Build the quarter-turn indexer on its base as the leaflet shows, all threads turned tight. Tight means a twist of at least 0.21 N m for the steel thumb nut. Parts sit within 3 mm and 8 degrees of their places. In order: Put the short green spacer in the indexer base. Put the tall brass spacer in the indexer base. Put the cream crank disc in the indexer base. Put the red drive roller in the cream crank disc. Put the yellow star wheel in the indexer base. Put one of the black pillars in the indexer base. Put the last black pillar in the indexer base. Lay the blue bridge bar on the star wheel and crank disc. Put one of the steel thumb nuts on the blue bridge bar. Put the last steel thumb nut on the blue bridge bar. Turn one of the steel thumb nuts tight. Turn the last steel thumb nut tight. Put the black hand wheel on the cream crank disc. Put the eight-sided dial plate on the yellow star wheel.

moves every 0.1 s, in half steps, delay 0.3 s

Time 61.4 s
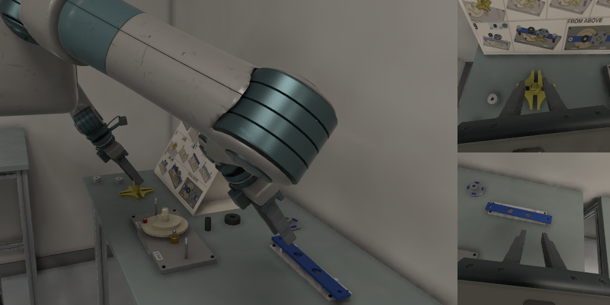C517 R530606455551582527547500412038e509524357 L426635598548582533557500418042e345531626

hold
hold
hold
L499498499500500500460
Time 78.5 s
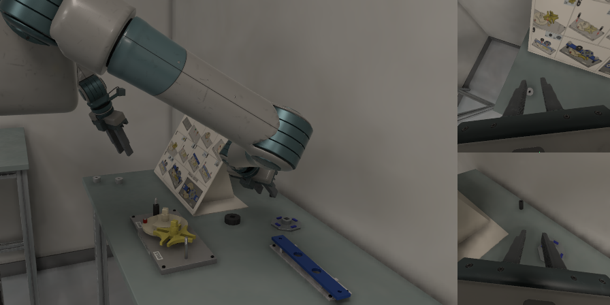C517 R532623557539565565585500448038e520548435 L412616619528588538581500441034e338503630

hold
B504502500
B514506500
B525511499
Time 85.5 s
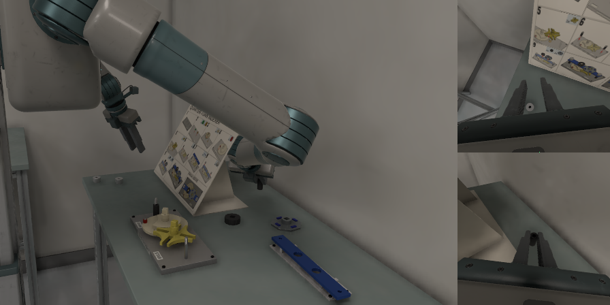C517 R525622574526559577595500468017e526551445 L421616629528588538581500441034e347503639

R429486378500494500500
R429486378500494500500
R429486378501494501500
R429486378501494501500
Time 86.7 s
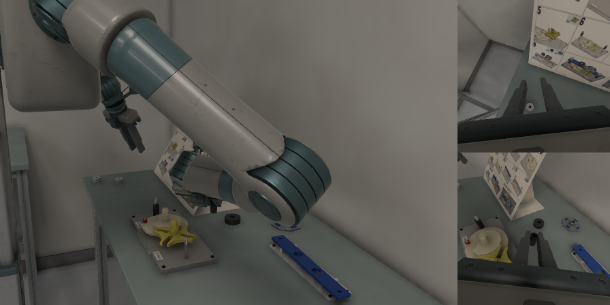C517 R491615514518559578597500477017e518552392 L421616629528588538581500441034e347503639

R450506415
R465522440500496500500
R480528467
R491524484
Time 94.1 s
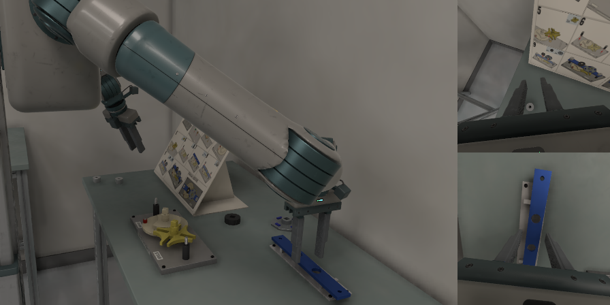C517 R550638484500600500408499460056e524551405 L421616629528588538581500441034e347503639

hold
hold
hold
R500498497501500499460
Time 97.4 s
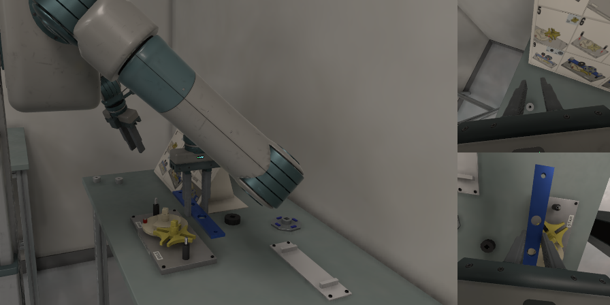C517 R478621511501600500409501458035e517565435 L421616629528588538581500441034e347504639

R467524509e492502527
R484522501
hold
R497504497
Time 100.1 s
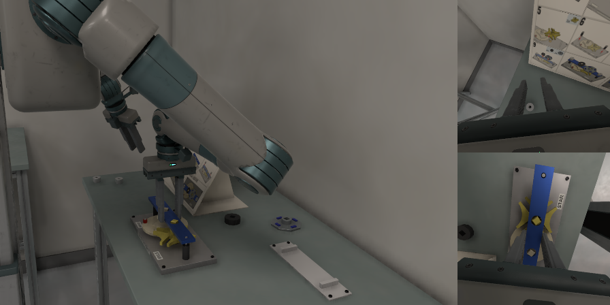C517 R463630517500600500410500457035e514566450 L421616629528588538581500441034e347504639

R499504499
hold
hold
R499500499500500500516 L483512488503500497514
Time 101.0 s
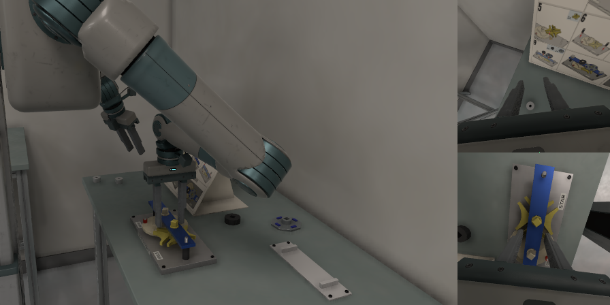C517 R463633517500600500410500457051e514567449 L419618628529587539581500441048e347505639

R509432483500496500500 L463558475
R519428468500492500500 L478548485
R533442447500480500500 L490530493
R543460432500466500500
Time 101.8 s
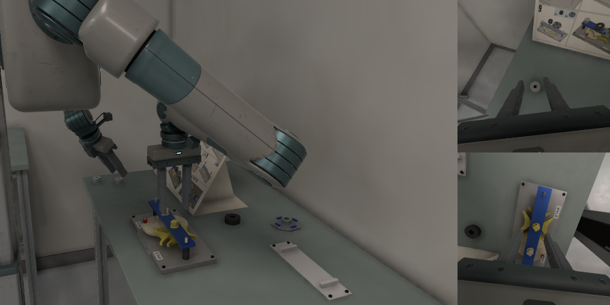C517 R468619508500600500416500445051e523557440 L405636620534582546580500440048e347520637

R559480400497454500500
R561480401500454500500
R562480400500456500500
R562478400500456500500
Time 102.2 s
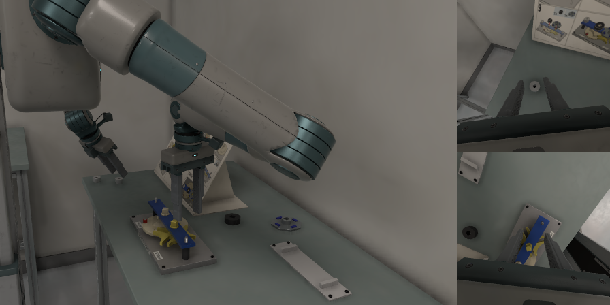C517 R477616494500600501432501427051e529548426 L405636620534582546580500440048e347520637

R559480400500454500500
R561478401500454500500
R558480404500456500500
R556480411500460500500e472424392
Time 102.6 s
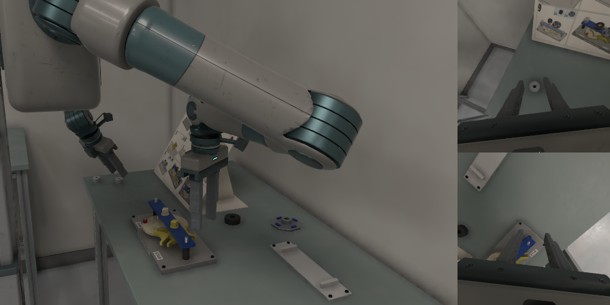C517 R488613477500600500454500411051e532536405 L405636620534582546580500440048e347520637

R546484424499466499500
R536488442499472499500
R521492464
R510496482500492500500
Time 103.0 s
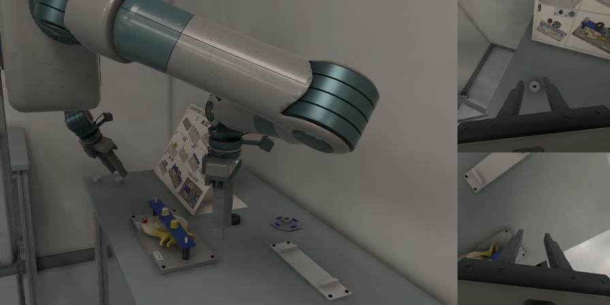C517 R500609459500600501481501402051e527520380 L405636620534582546580500440048e347520637

hold
hold
hold
hold
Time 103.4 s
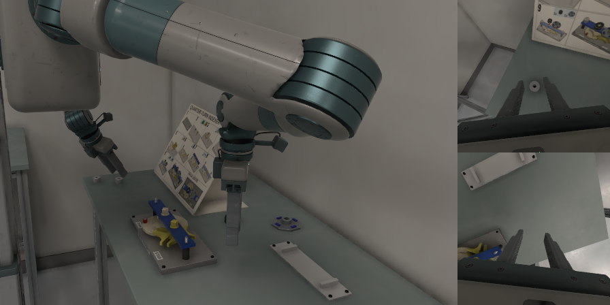C517 R503608453500600500491501400051e525516374 L405636620534582546580500440048e347520637

hold
hold
R497500500
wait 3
L501514501
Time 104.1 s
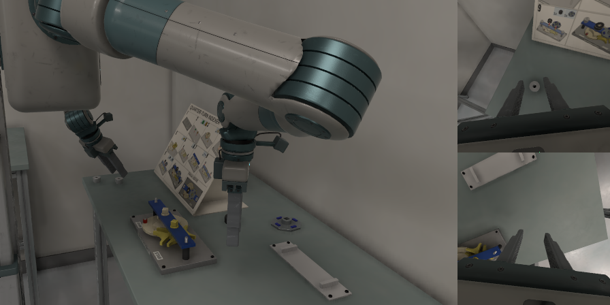C517 R503608453500600500491500400051e525517375 L405636620534582546580500440048e347520637

L501528504
L503536506
L503530506
L503520503
L500508500
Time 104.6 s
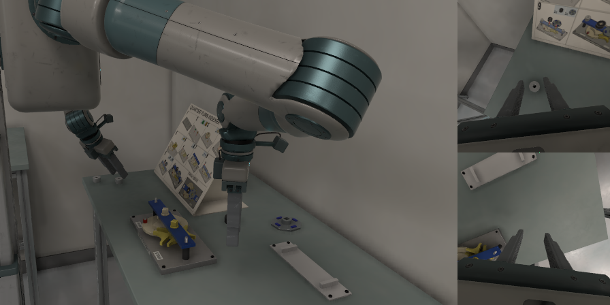C517 R503608453500600500491500400051e525517375 L406638620534582546580500440048e348522637

hold
hold
hold
hold
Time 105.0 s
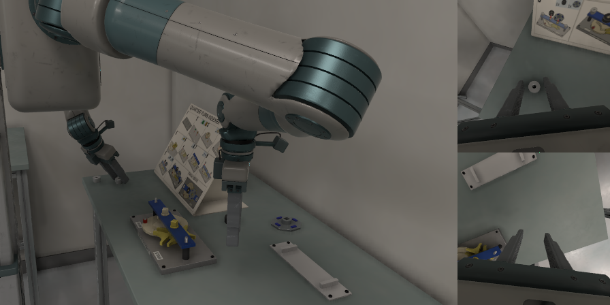C517 R503608454500600500491500400051e525517375 L406642621534582546580500440048e349525636

L499498499500500500460
L499498499500500500460
L499498499500500500473
hold
hold
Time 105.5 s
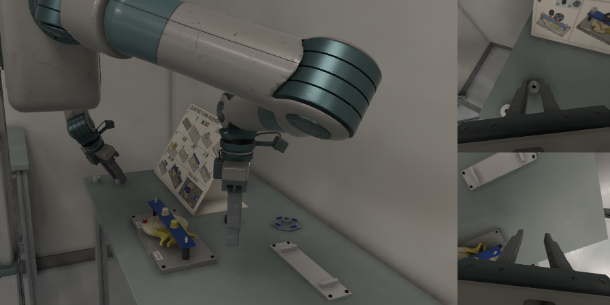C517 R503608453500600500491500400051e525517375 L406642621534582546580500440027e349525636

hold
L502474496
L509450492
L528432477501506499500
L551430458501512499500
L574442438501524499500
L591460422500534500500
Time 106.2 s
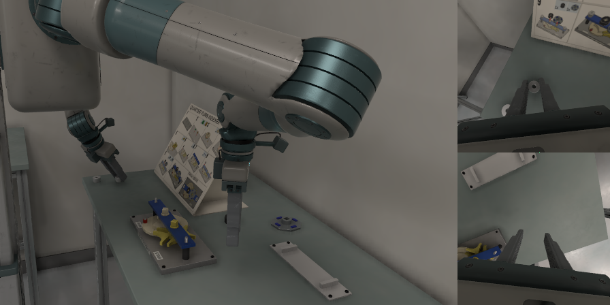C517 R503608454500600500491500400051e525517375 L407638621534582546580500440027e348521637

L603474411499538499500
L607482404499538499500e548566496
L606484400499538499500e560572493
L603486397500540500500
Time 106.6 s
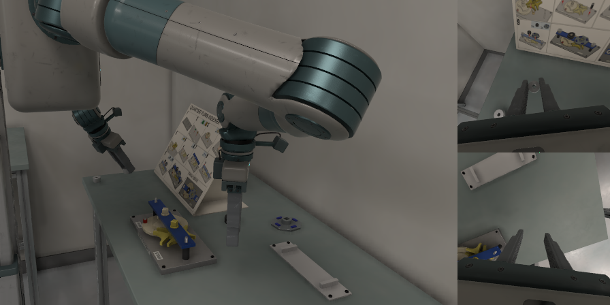C517 R503608453500600500491500400051e525517375 L420629610541582541570501429027e351525637

L599486392500540500500
L594486387500540500500
L590484382500540497500
L584484379500540497500
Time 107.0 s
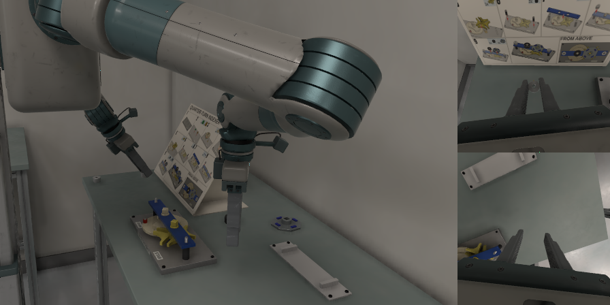C517 R503608453500600500491500400051e525517375 L438627593549582530552500415027e362538635

L579484376499540499500
L573484373499540499500
L566486369500542500500e604562462
L560486366500542500500
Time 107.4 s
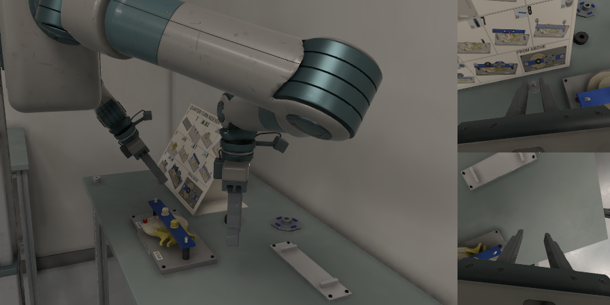C517 R503608453500600500491500400051e525517375 L452625576554582519533500406027e372548632

L556486364500540500500
L549486363500540500500
L542484361499540499500
L535484360500540500500
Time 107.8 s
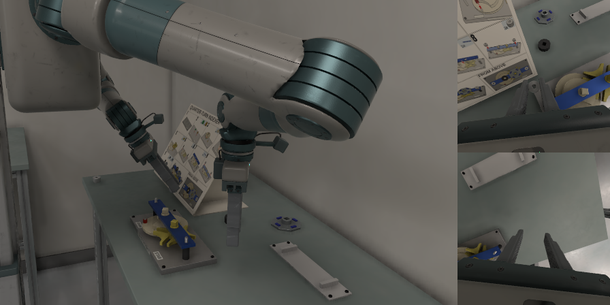C517 R503608453500600500491500400051e525517375 L464622554557582506510500400027e389560626

L528486358499540501500
L524486356499538501500
L518486356499538501500
L514486358499538499500
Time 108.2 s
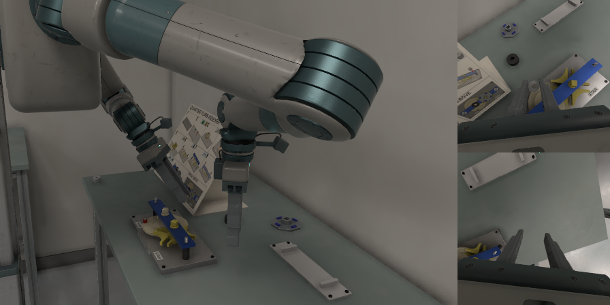C517 R503608453500600500491500400051e525517375 L472620530557582492486501401027e407569615

L511488369499538499500
L508494386500536500500
L505508412500526500500
L503520439
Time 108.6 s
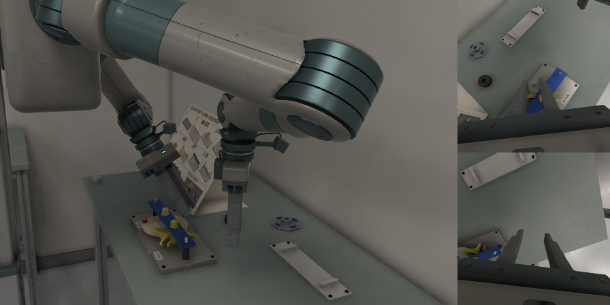C517 R504608453500600500491500400051e525517375 L477618503553582478461500408027e428575598

L500526465
L498522486
L496514496
hold
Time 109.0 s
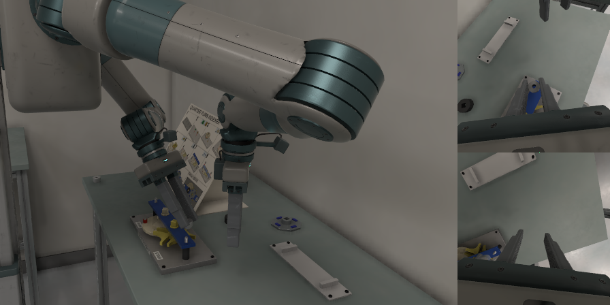C517 R504608453500600500491500400051e525517375 L478619489550582471449501414027e435576591

hold
L499498501
hold
hold
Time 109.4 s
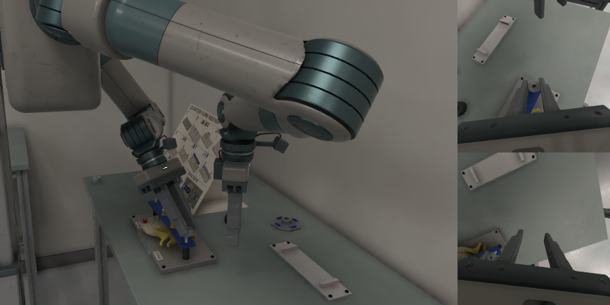C517 R503608453500600500491500400051e525517375 L478623487549582471449500414027e434578590

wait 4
L494500503
L494502503
L494506503
L497510503
L497510503
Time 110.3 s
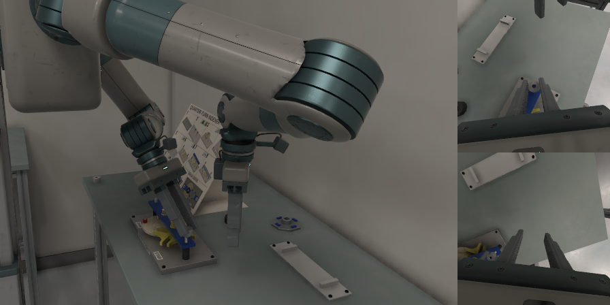C517 R503608453500600500491500400051e525517375 L478623487549582471449500414027e434578590

L499510501
L497510500
L496510501
hold
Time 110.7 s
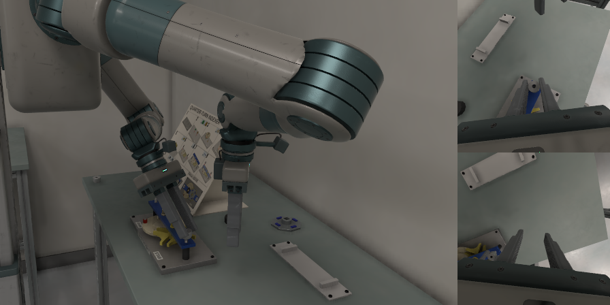C517 R503608453500600500491500400051e525517375 L478625487550582471449500414027e433578590

hold
hold
L497500503500500500521
hold
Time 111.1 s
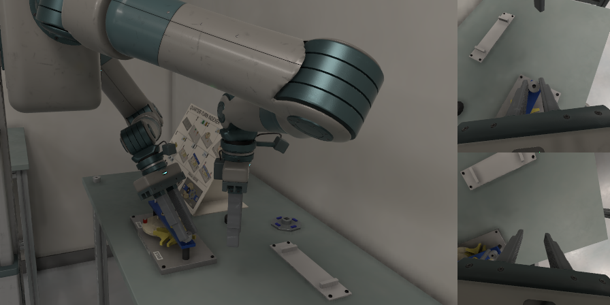C517 R504608453500600501491501400051e525517375 L478626487550582471449500414026e433578590

hold
hold
hold
hold
L497486503
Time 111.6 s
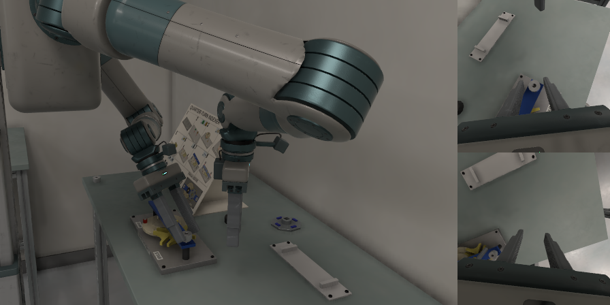C517 R503608453500600500491500400051e525517375 L478626487549582471449500414047e433578590

L497464508
L497450523496488504500
L496450545488468508500
L496464575480442514500e438514525
L494478605473420518500e406522534
L491492627468406522500e389522539
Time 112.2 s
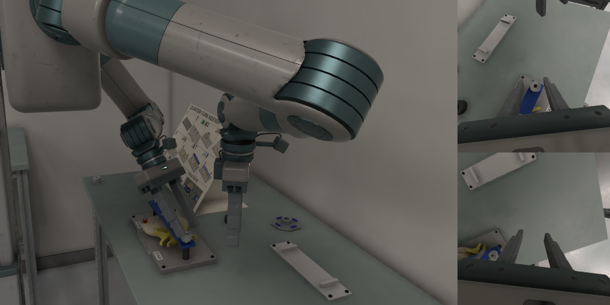C517 R503608453500600500491500400051e525517375 L478622488549582471450499413047e434577591

L489498637467398523500
L486500640467396523500
L482500638467394523500
L478502634467394520500
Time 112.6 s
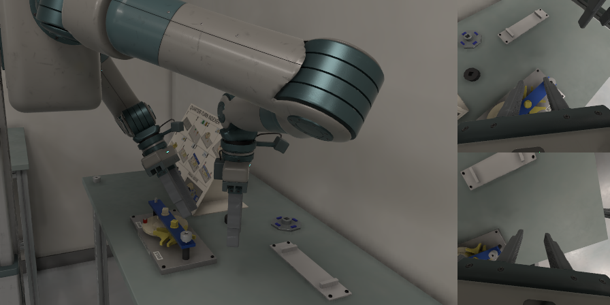C517 R503608453500600501491501400051e525517375 L477617504551584480490482402047e420580597

L474502629467394517500
L468502626467394515500
L464502622469392510500
L458502619470392509500
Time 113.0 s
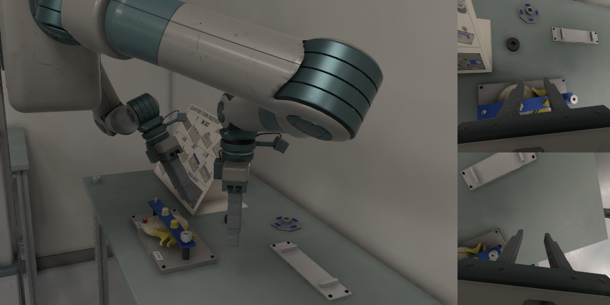C517 R503608453500600501491501400051e525517375 L475617530546589494557465426047e398581604

L453502613471392508500e408500496
L449502609471392508500
L443504606471392508500
L439504602473392506500
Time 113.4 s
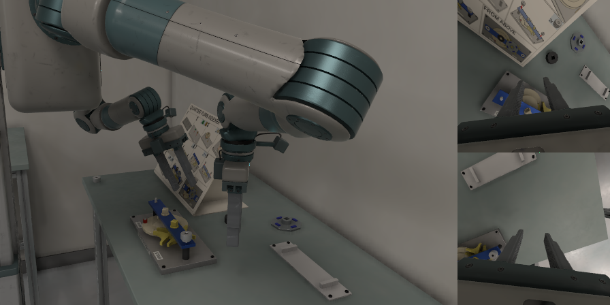C517 R503608453500600501491501400051e525517375 L470618548541591503589461474047e386580606

L435504600473392506500
L431504596474390502500e417498476
L427504591477390502500e416502466
L421506585479390501500
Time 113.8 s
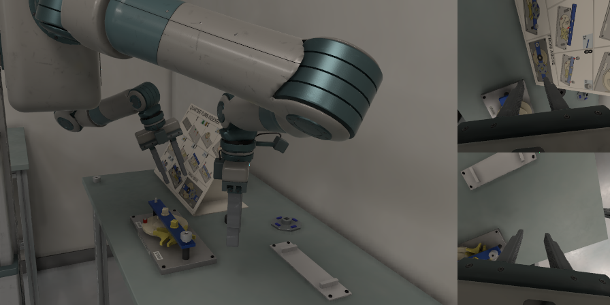C517 R503608453500600500491501400051e525517375 L461618567532594509586467539047e371579605

R499498499 L416504582480390499500
L413506580482388501500
L407506577482388501500
L403508572482388501500e429494457
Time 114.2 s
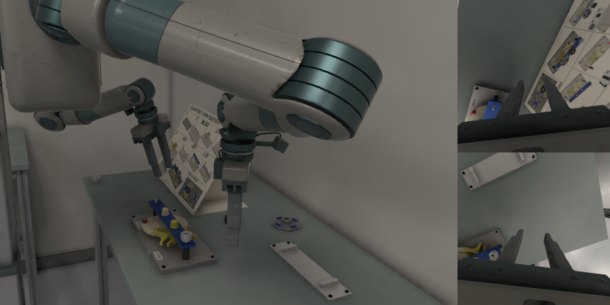C517 R503608453500600500491500400051e525517375 L449619583523596512543478588047e356578600

L399508568482390501500e424472481
L395508563482390501500e419454496
L392508561484388501500e423460482
L387510558487388501500e423462471
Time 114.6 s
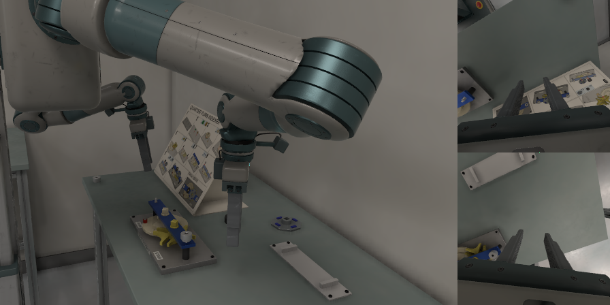C517 R503608453500600500491500400051e525517375 L431620598513598512471492595047e339577591

L384510555489388503500e429474454
L380510553489388503500e431472453
L380510550487388501500e439480444
L386514545489392503500e446480452
